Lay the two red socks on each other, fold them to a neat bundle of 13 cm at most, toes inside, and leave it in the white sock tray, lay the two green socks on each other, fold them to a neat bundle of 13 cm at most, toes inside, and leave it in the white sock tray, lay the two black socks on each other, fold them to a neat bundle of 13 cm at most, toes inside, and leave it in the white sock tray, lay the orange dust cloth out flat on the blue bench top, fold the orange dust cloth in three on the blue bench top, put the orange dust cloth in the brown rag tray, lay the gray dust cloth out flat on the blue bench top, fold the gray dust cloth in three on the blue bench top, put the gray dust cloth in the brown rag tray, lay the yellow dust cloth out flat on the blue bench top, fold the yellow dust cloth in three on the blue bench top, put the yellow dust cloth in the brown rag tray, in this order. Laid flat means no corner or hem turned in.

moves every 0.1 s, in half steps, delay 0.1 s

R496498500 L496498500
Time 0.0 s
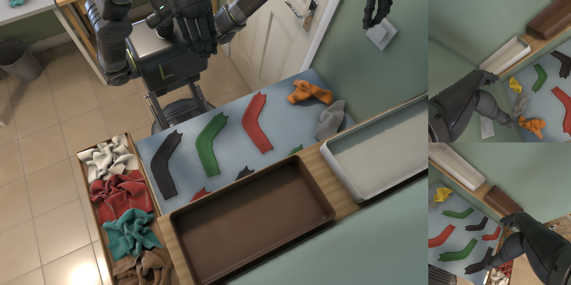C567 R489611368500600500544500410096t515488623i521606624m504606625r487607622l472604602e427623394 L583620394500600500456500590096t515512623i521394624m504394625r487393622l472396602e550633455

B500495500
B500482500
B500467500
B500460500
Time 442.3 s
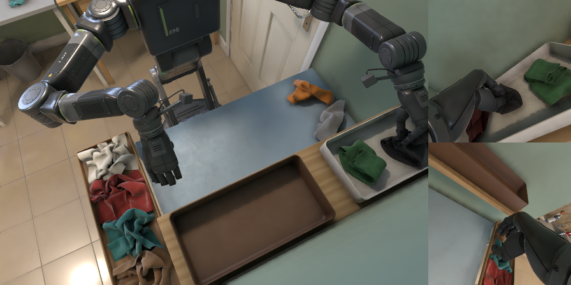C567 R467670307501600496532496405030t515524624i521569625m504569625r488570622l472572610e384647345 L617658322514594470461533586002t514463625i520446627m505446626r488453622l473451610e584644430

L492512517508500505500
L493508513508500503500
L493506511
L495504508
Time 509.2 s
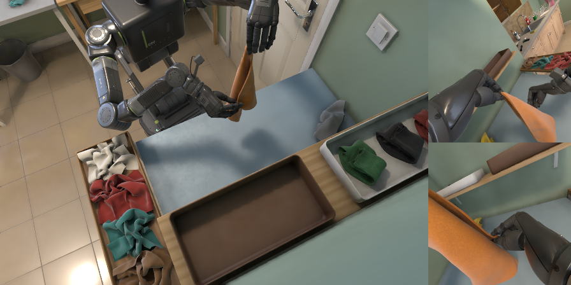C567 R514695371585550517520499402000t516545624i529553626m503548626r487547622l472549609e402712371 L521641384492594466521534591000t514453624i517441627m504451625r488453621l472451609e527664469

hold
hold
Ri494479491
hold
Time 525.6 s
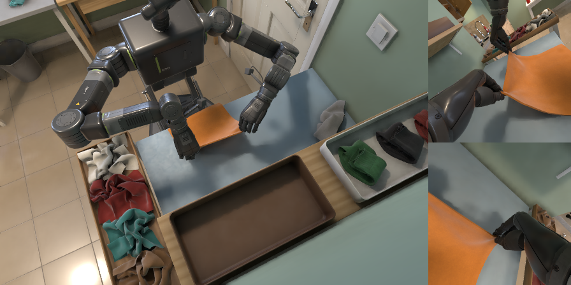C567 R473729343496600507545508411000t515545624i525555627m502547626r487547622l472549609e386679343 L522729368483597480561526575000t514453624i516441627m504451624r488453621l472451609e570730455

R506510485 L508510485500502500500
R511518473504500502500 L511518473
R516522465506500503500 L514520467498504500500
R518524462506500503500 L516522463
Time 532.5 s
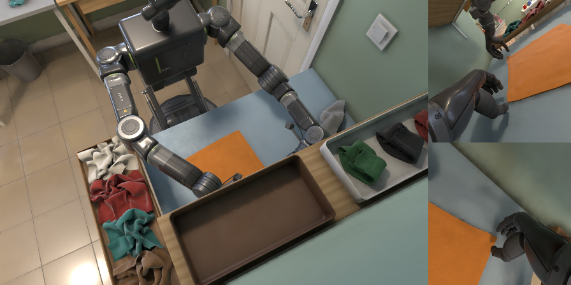C567 R497748291488596524544526414037t515521624i521572625m504573625r488573622l472575610e427695346 L552748322477595478569531565036t515479624i521428625m504428625r488427621l472425609e553720416

hold
R496498502
hold
hold
R494488503496500498500t500497500i500503500m500503500r500503500l500503500 L499488506502494498500t500503500i500497500m500497500r500497500l500497500
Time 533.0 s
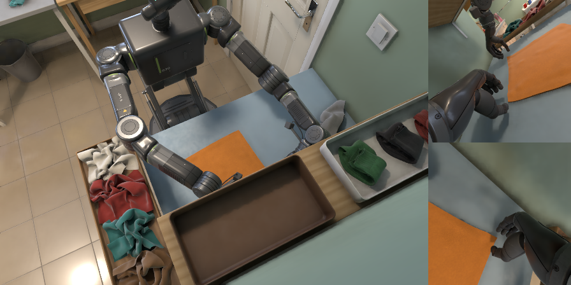C567 R497748291488597523543526414037t515521624i521572625m504573625r488573622l472575610e427694346 L552748322478595478569531566036t515479624i521428625m504428625r488427621l472425609e553720416

R487476507494500495500 L499476512504490496500
R481464512490500495500 L496464518507482493500
R474458517488500495500 L493458523509478493500e530500535
R471460523489500493500 L491462527509474493500
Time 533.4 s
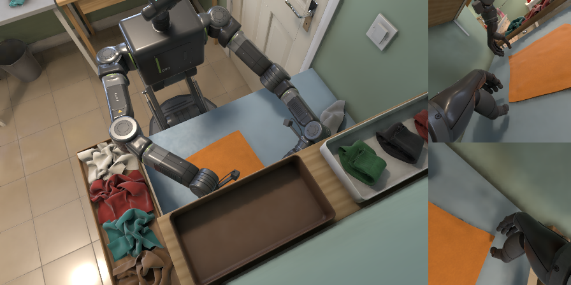C567 R495744292490598519544521413042t515518624i521575625m504576625r488576622l472578610e418691343 L552743324483596480564526572041t515481624i521425625m504425625r488424622l472422609e557722422

R471466527489500493500 L489468531509474495500
R471478531490500495500 L482476532507474495500
R470484537492500495500 L480480534507474495500
R467486543492498495500 L476486540506474497500
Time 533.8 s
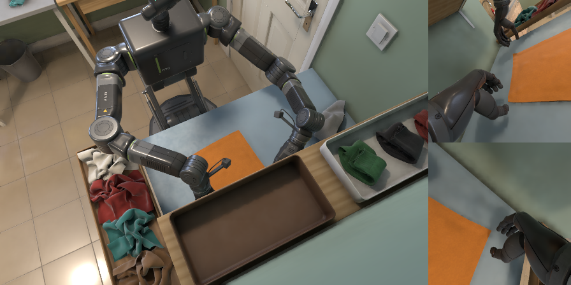C567 R491738296494599511545513411042t515518624i521575625m504576625r488576622l472578610e408688341 L551738329489598483552520583042t515481624i521425625m504425625r488424622l472422609e562722428

R465486547492498495500 L473488543506472499500
R462488550492498497500 L471488549506472499500
R462490556494498497500e449486503 L466490553506472499500
R459492564494498497500 L464490558506470499500
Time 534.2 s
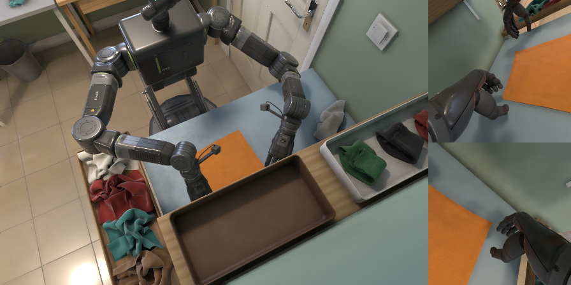C567 R483736306497600505546506411042t515518624i521575625m504576625r488576622l472578610e393685341 L545736339495599486534515593042t515481624i521425625m504425625r488424622l472422609e567724438

R459490568494498497500 L461492562506470499500
R459494568496498498500 L459494562506472499500
R463496562496498498500 L462496556504474500500
R470498551 L467498545502480500500
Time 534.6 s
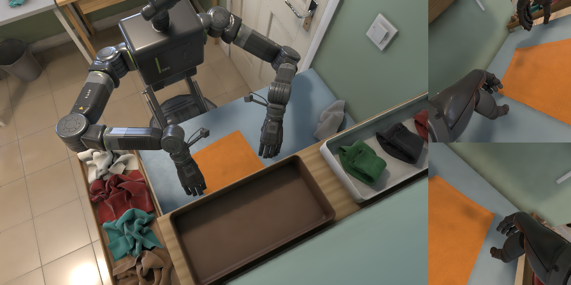C567 R475735319500600501547501412042t515518624i521575625m504576625r488576622l472578610e383684342 L538735351499599488515512598042t515482624i521425625m504425625r488424622l472422609e570725445

R478498538498498500500 L476496534502486500500
R487498523 L486498519502492500500
hold
R498498502
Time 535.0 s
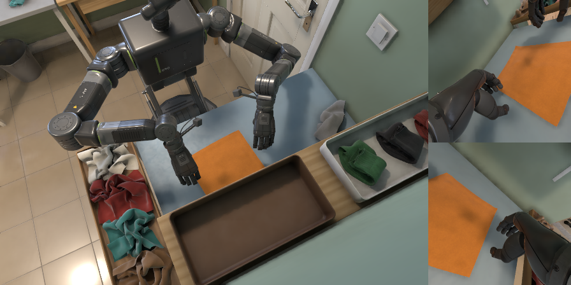C567 R472735325500600499548499412042t515518624i521575625m504576625r488576622l472578610e380684343 L534735356500599489506511599042t515482624i521425625m504425625r488424622l472422609e570725447

hold
hold
R497502512t500501500r500497500l500497500 L489500511500492500500t500498500r500503500l500503500
R493506523500498500500t500506500i500497500m500499500 L476506522502480500500t500493499i499503500m500501500
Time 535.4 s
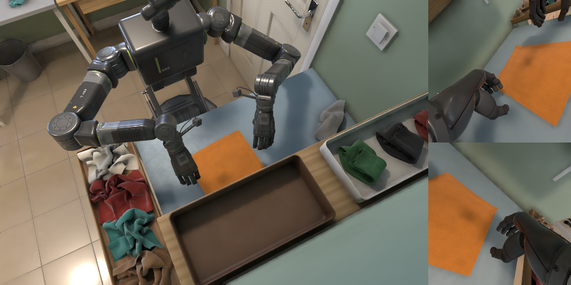C567 R472735325500600500548500412042t515518624i521575625m504576625r488576622l472578610e380684343 L534735356500599489505511599042t515481624i521425625m504425625r488424622l472422609e570725447

R490514535498498498500t500502500i500498500m500498500l500500499 L465512530504470500500t500497500i500502500m500502500r500502500
R487516543496498498500t500504500i500498500m500499500l500499500 L458516536504464500500t500496500i500502500m500501500r500501500
R487520545t500509498i500495499m500497499 L454518535504462500500t500492499i500505500m500503500
R488518541498498500500t500501500i500499500m500500501 L456518536504464500500t500499500i500501500m500501500
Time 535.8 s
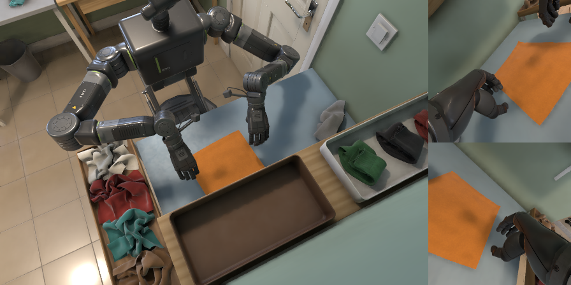C567 R470737331501600499549498413037t515522624i521573625m504574625r488573622l472576609e378685343 L528737362501600491487509599036t515477624i521427625m504426625r488427622l472425609e569727445

R490518537498496500500t500504500i500496500m500498500 L462518532504466500500t500503500m500501500
R490518537498498498500t500494501i500502500 L467518531504468500500t500506501e483508472
R492518533498498498500t500496501m500499500 L469518527502472500500e489496475
R493518529i500502500 L471516523502476500500e494488477
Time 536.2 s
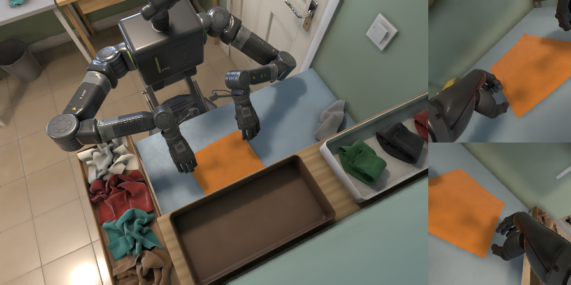C567 R468742339502600497550496414032t515524624i521571625m504572625r488573622l472574610e377687343 L520742369502600494462506592035t515478624i521428625m504427625r488427622l472425609e565729439

R493518523 L478518520502482500500e496490481
R496516518 L482516514502486500500e496492485
R497518514498498500500 L487518511502490500500e499494492
R499516508 L491516507502494500500e500494496
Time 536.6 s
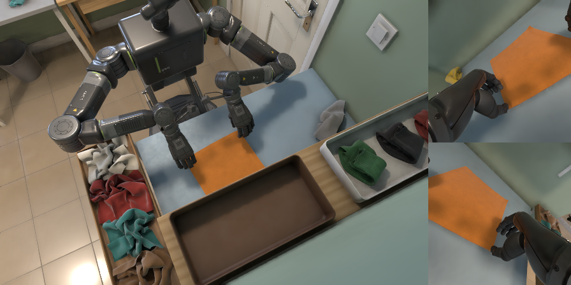C567 R467745343502600497551496414036t515521625i521572625m504573625r488573622l472574610e378689343 L516745372503600495451506587036t515479625i521428625m504427625r488427622l472425609e564728436

R499516506 L497518506e502500502
R500516504 L500516502
R500518502 L500518502
R500516502 L500516502
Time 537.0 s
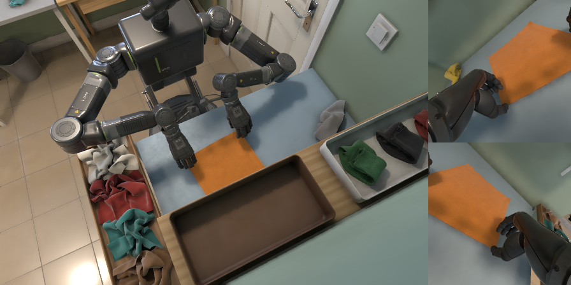C567 R467749344503600496551495414036t515521625i521572625m504573625r488573622l472574610e378691343 L515749373503600496449505586036t515479625i521428625m504427625r488427622l472425609e564728436

R500514502 L500514502
R498512502e502500500 L500512502
R498510500 L500510502
R500506500 L500506502
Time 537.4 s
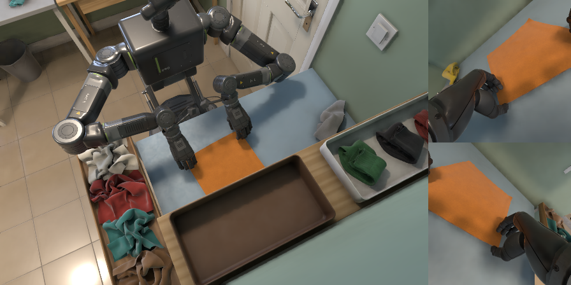C567 R467752344502600496551495414036t515521625i521572625m504573625r488573622l472574610e378692342 L515752373503600496449505586036t515479625i521428625m504427625r488427622l472425609e564729437

hold
L498500500
hold
hold
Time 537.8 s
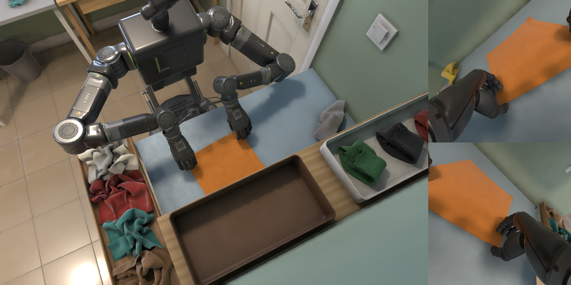C567 R467754344503600496551495414036t515521625i521572625m504573625r488573622l472574610e379692342 L515753373503600496449505586036t515479625i521428625m504427625r488427622l472425609e564730438

L500498502
hold
hold
L502498502
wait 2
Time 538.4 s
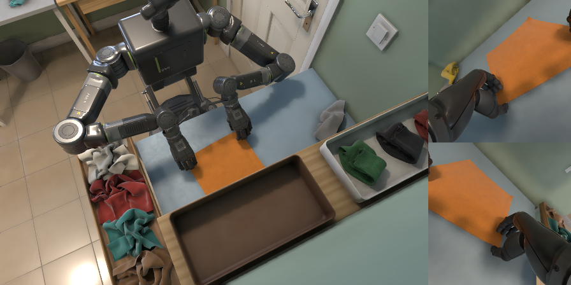C567 R467754344503600496551495414036t515521625i521572625m504573625r488573622l472574610e379692342 L515753373503600496449505586036t515479625i521428625m504427625r488427622l472425609e564730438

hold
R500500502 L500500502
R502502502 L500502502
R502504502 L500504502
R502504502 L500504502
R500504502 L500504502
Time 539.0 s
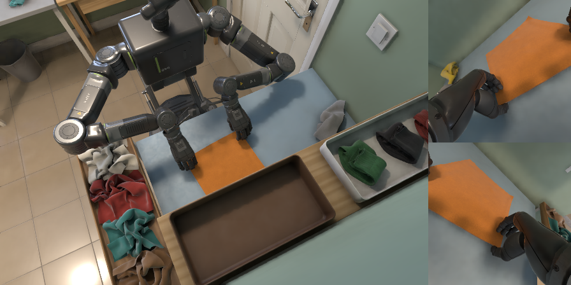C567 R467754344503600496551495414036t515521625i521572625m504573625r488573622l472574610e379693342 L515754373503600496449505586036t515479625i521428625m504427625r488427622l472425609e564730439

R500504502 L500504502
R500502502
R502502502 L500502502
hold
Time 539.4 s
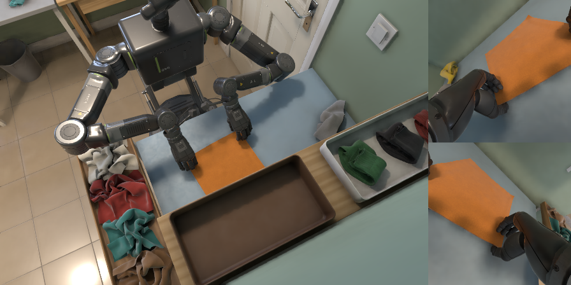C567 R468755344503600495551495414036t515521625i521572625m504572625r488573622l472574610e379693342 L515755373503600496449505586036t515479625i521428625m504427625r488427622l472425609e564731439

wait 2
R500502500t500506500i500496500m500495500r500495500l500496500 L500500500t500494500i500505500m500504500r500505500l500505500
R502500498 L500500498
Ri500496500m500495500r500495500l500495500 L502500496i500505500m500504500r500505500l500505500
R502500498t500506500i500496500m500495500r500494500l500495500 L502500496t500495500i500505500m500504500r500505500l500505500
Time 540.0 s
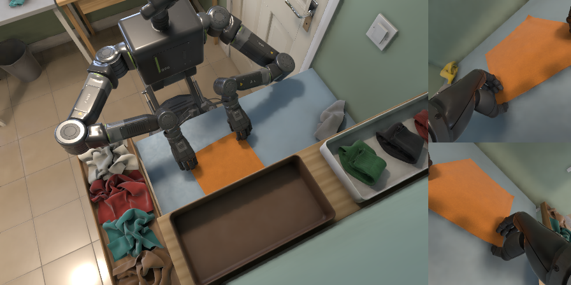C567 R468755343503600496551495414028t515525625i521569625m504568625r488569622l472571610e380693342 L516755372503600496449505586028t515474625i521431625m504431625r488431622l472429609e564731439

R500500498502500500500t500505500i500496500m500495500l500494500 Lt500495500i500505500m500504500r500505500l500505500
R502500498t500505500i500496500m500495500r500494500l501494500 L500498498t500495500i500505500m500504501r500505500l500505500
R502500498t500505500i500495500m500495500r500494500l501494500 L502498498t500495500i500506500m500504501r500505500l500505500
R502500498t500505500i500496500m500495500r500494500l500494500 L502500496502500502500t500495500i500506500m500505500r500505500l500505500
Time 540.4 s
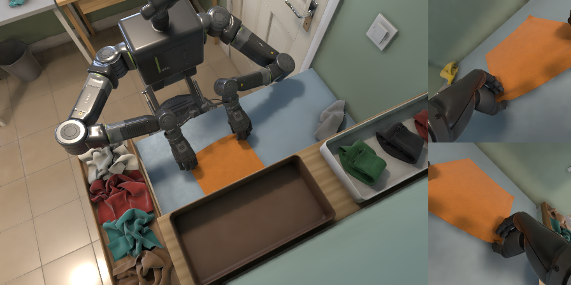C567 R469755343503600496551496414018t515531625i521565625m504563625r488562622l472564610e380693342 L516755371503600496449505586018t515469625i521436626m504435625r488437622l472435609e564731439

R500500498t500506500i500495500m500495500r500494500l500494500 Lt500495500i500506500m500506500r500505500l500505500
R500500498t500506499i500495500m500495500r500494500l500494500 L500500498t500495500i500506500m500506500r500505500l500505500
R502500498502500502500t500506499i500495500m500495500r500494500l500494500 L500500498t499495500i500507500m500505500r500505500l501505500
R502500498t500506500i500495500m500495500r500494500l500494499 L500500498502500500500t499495500i500507500m500505500r500505500l501505500
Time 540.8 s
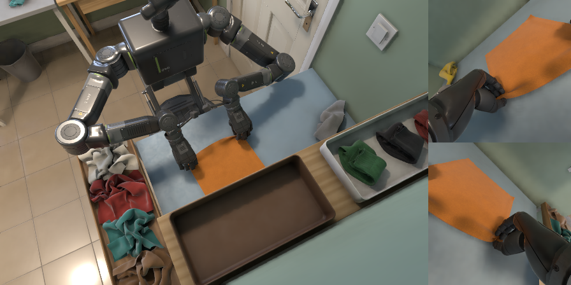C567 R469755342503600496551496414008t515536625i521559626m504558625r487555622l472557610e380693342 L517755371502600496449504586006t516464625i521443626m504442626r488443622l472442609e564730439

R502500498t500505500i500494500m500495500r500494500l500494499 L502500498t500493499i500508499m500505500r500505500l500505500
R500500498502500500500t500507500i500494500m500495500r500495499l500495500 L502500498t500491499i500509498m500506500r500505500l500505500
Rt500505499i500493499m500494499 L500500498502500500500t500495499m500506500r500505500l500505500
Rt500505498i500492498m500493499 Li499504499m500507499r500504500l500504500
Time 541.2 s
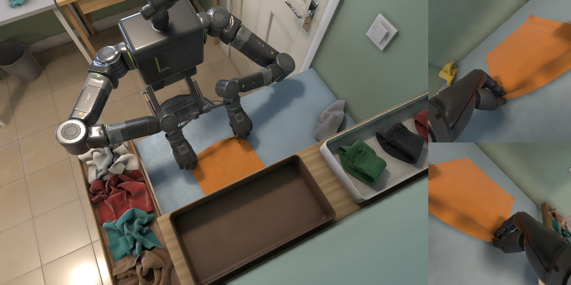C567 R469755341502600497551497414004t515536626i521556626m504554626r487548622l472550609e380693342 L517755370502600497449504586003t515464626i522447626m504446626r488449622l472447609e564730438

R500502502m500493499 Lt500491497i499505498m500502498
Rt501518495i499491497m501496498 Lt501480493i498510496m500504497
Rt503530489i499487494m501495496 Lt503469488i498515494m501507496
Rt504539483i498482492m501493495 Lt504461483i498518492m501510495
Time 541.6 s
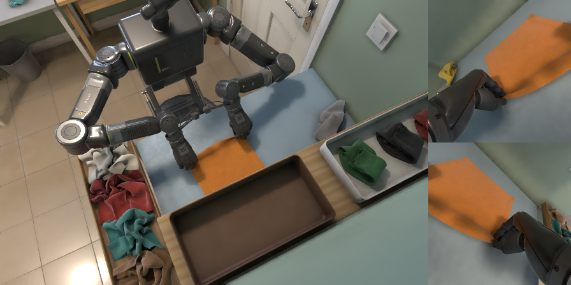C567 R470755341502600498551497414002t515535626i521553626m504550626r487547621l472549610e380693342 L517755370502600498449503586002t515465626i521449626m504448626r488453622l472451609e564730438

Lt504462483
hold
Ri495483492 Li499520491
hold
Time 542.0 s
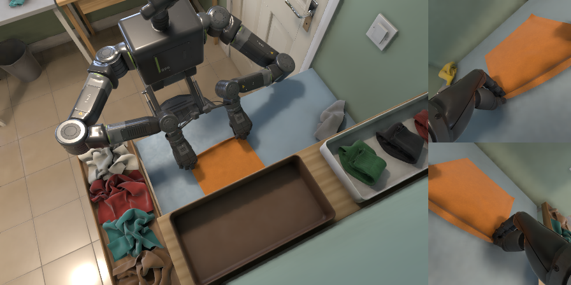C567 R469755341502600498551497414000t514543624i524548625m504553626r487547621l472549610e380693342 L517755370502600498449503586000t515463626i520448626m504448626r488453622l472451609e564730438

Rt505529485
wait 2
R496500500
R496498500 L502496500
R498494500502500502500 L502492500
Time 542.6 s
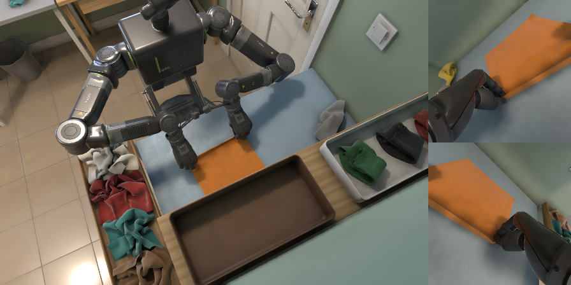C567 R470754341502600498551497414000t512545624i521549625m504554626r487547621l472549610e380693342 L517755370502600498449503586000t515463626i520448626m504448626r488453622l472451609e564730438

R498490498 L502488500502500502500
R498486498 L502484502
R498484500500500502500 L502482500
R498484500502500502500 L502482500502500500500
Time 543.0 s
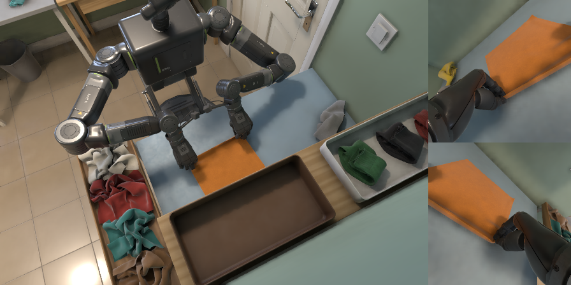C567 R470753341501600499551499414000t512545624i521549625m504554626r487547621l472549610e380691342 L517753370500600499449501586000t515463626i520448626m504448626r488453622l472451609e564729437

R498486500 L502484500
R498488498 L500488500
R498490500500500502500 L500490502
R498492500 L502492502
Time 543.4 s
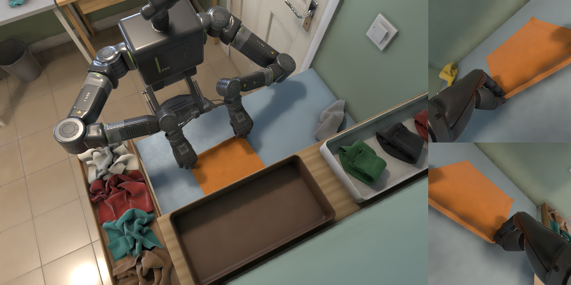C567 R470751341500600500551500414000t512545624i521549625m504554626r487547621l472549610e380690342 L517751369500600500449500586000t515463626i520448626m504448626r488453622l472451609e564728436

hold
hold
R498496500 L502496500
R500492498502500502500 L502492498502500500500
R503486494504500502500 L505486494506500503500
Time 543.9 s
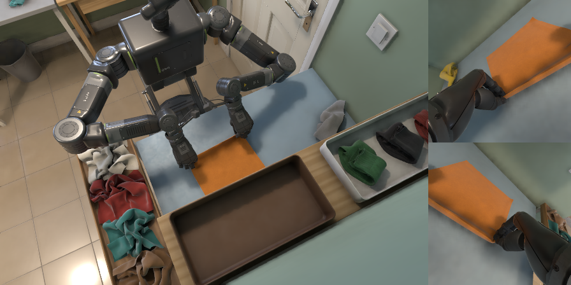C567 R470750341500600500551500414000t512545624i521549625m504554626r487547621l472549610e381690342 L517750369500600500449500586000t515463626i520448626m504448626r488453622l472451609e564728436

R505482487508500505500 L509480489508500505500e503476488
R508478483509500507500 L512476483510500505500e507466487
R510478479511500507500 L514476481511500507500e505464487
R510480479513500507500 L514478481513500507500e503466486
